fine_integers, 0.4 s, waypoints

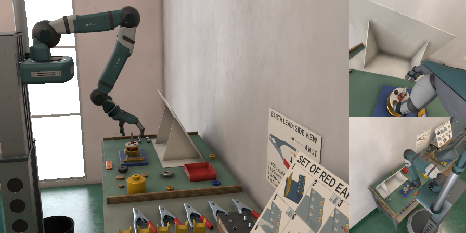R 393 45 127, 13 32 -94, 92 -38 0, 65, tips 15 7 124, 24 87 126, 6 87 125. Base. Camera 237 -1801 685, 18 95 -25, 98 -19 -1
39270,4477,12667,-24205,-16153,-4363,6548,1520,665,12430,2423,8730,12573,616,8695,12483,0,0,0

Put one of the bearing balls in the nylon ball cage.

39231,4467,14910,-24186,-16150,-4358,6543,1543,600,12427,2424,8812,12573,611,8747,12485,3,0,-2
